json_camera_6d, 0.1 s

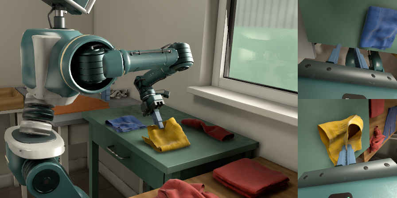R 45 112 1274, 33 88 -34, 45 -47 -76, 2. L -208 -8 1503, -5 97 24, 49 23 -84, 38. Base. Camera 1291, 4 -97 -24
{"right": {"position": [0.045, 0.112, 1.274], "rotation": [0.829, -0.097, 0.551, 0.451, -0.468, -0.760], "gripper": 0.002}, "left": {"position": [-0.208, -0.008, 1.503], "rotation": [0.868, -0.077, 0.491, 0.495, 0.229, -0.838], "gripper": 0.038}, "base": [0.000, 0.000, 0.000]}

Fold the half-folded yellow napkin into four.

{"right": {"position": [0.040, 0.121, 1.283], "rotation": [0.829, -0.096, 0.552, 0.431, -0.521, -0.737], "gripper": 0.004}, "left": {"position": [-0.208, -0.008, 1.503], "rotation": [0.868, -0.078, 0.491, 0.495, 0.228, -0.839], "gripper": 0.038}, "base": [0.000, 0.000, 0.000]}
